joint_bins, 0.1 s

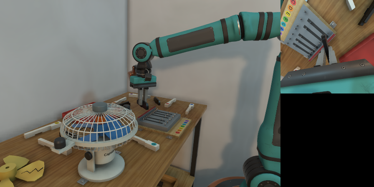R joints -1 -5 111 0 74 46, 596 8 103, 0 -1 -100, 71 70 0, 11. Camera 344 803 373, 30 -91 -27, -95 -32 2

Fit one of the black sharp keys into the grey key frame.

126 124 132 129 128 107 0
